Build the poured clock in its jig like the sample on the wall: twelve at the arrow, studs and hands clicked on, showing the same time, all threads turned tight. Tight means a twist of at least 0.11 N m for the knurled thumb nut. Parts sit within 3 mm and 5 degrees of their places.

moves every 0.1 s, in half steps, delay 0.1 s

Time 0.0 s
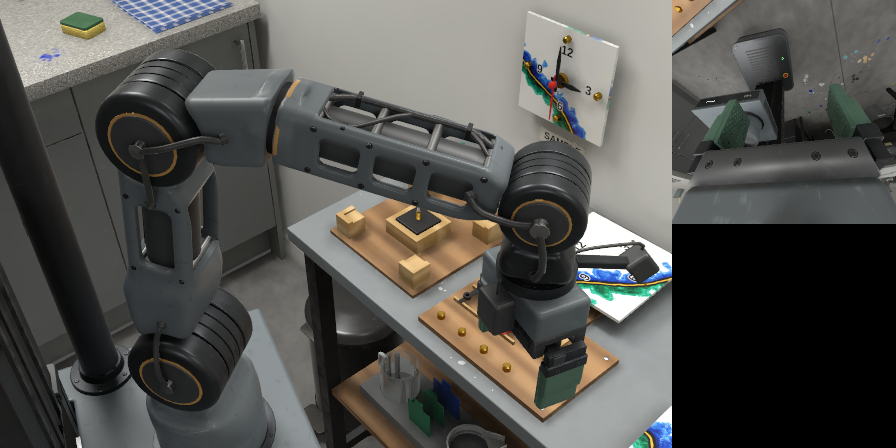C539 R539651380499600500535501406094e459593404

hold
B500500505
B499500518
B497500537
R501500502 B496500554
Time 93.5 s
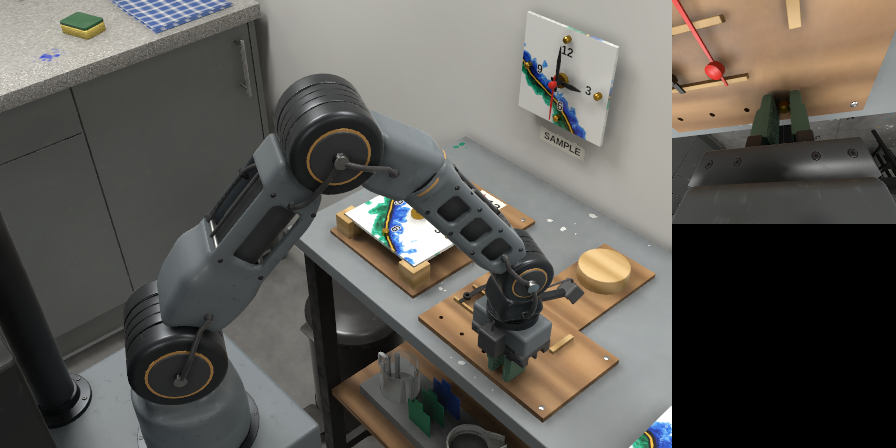C539 R549723438500600500560500420011e494610422

hold
hold
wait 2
R500486500
R498472507
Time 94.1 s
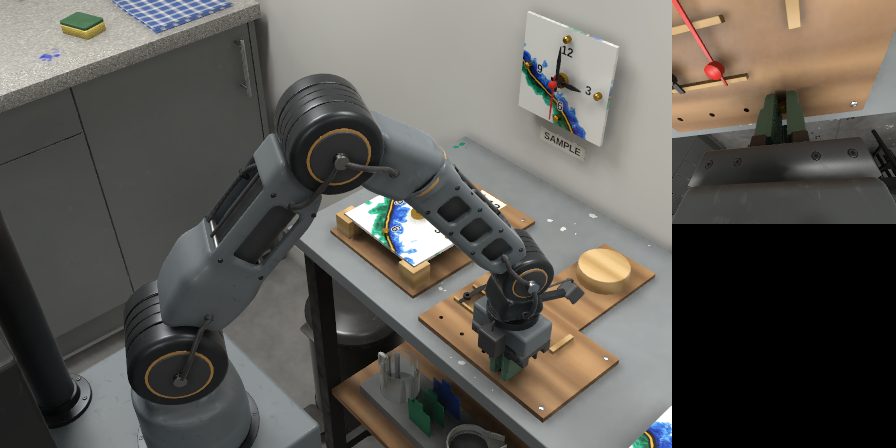C539 R549723438500600500560500420010e493610422

R484462543
R469460583
R457460612
R453460621
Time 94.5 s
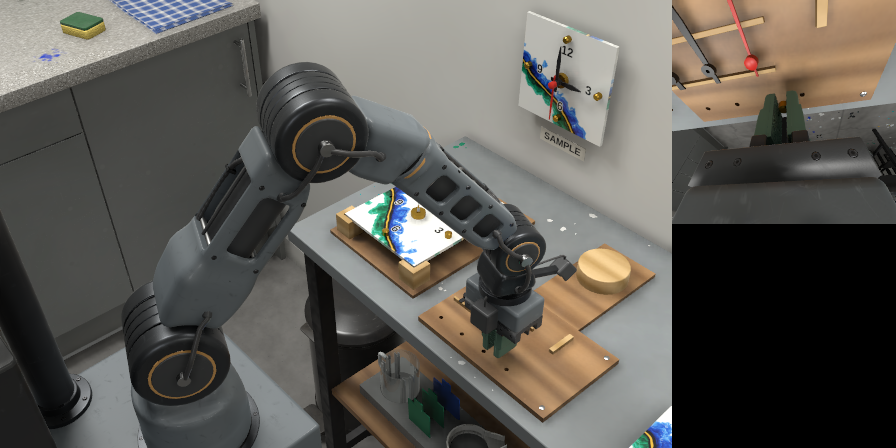C539 R545715449500600500560500420010e486606427

R451462626
R450466628
R450470630
R450474630
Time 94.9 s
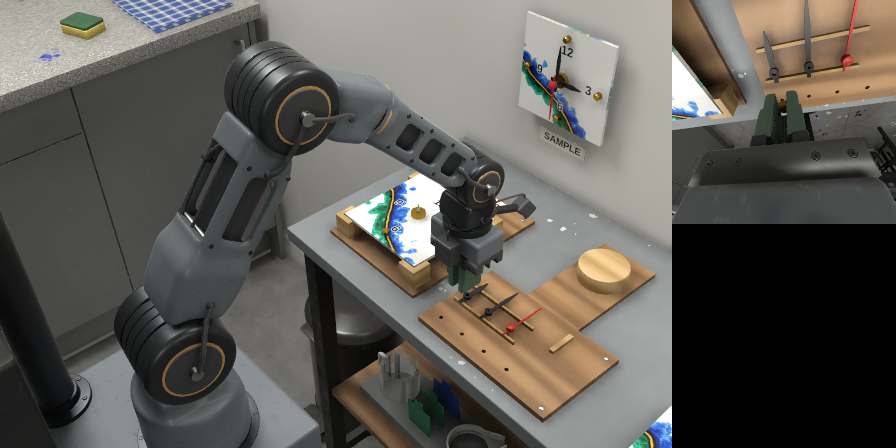C539 R533706478500600499560499420010e480606436

R451480628
R450484630
R449490633
R450498630
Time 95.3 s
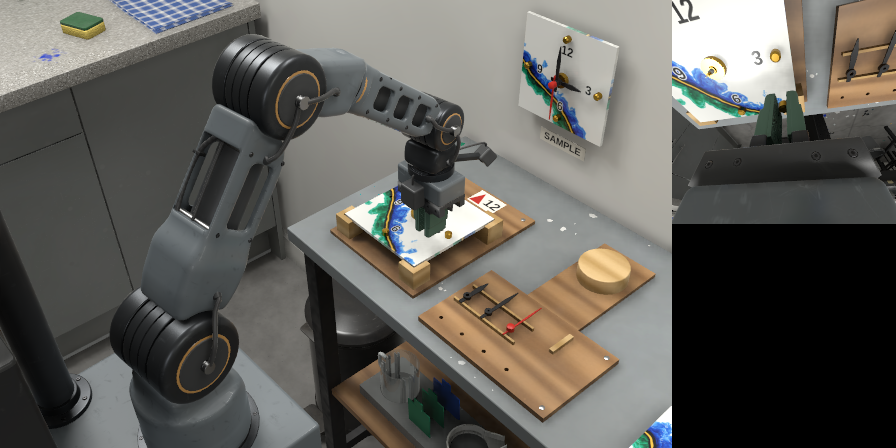C539 R524703501500600499560499420010e477610448

R452514623
R457528613
R470538585
R482538551
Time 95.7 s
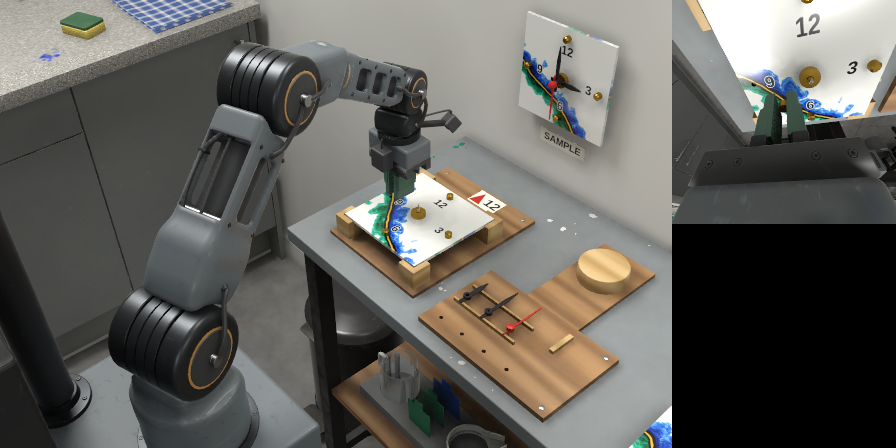C539 R514706525500600499560499420010e476621461

R492526523
hold
R500500500
hold
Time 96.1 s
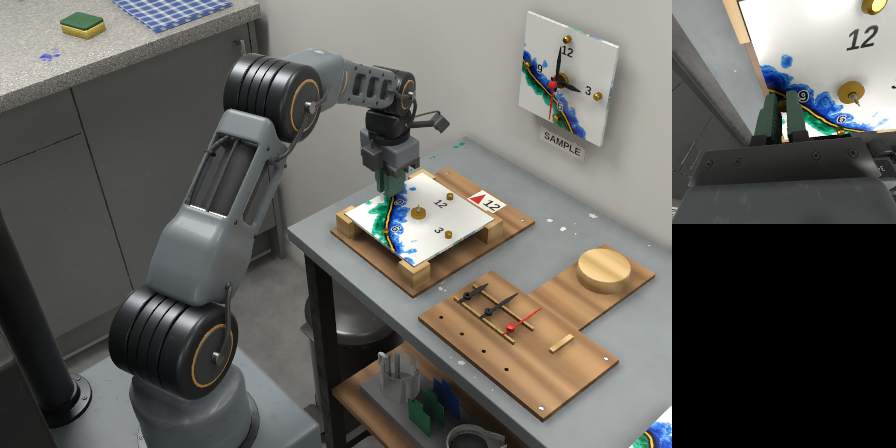C539 R512711530500600500560500420010e476623463

hold
R501504498
R501510498
R501512498
R499510498
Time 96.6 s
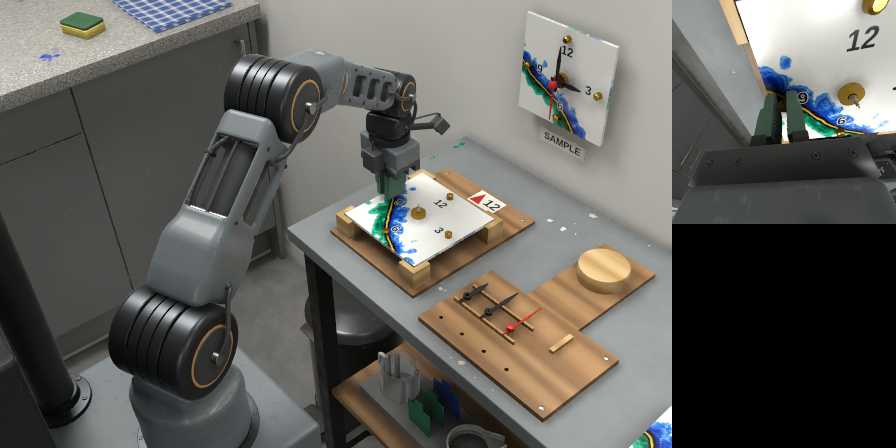C539 R512712530500600500560500420010e476624464

hold
R500502500
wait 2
R500504500
R500510500
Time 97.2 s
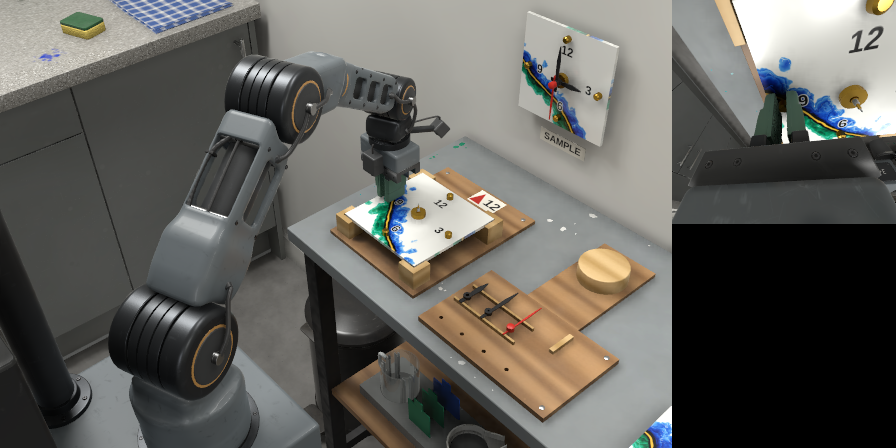C539 R512713530500600500560500420010e476624464

R500514500
R500516500
R500516500
R500514500
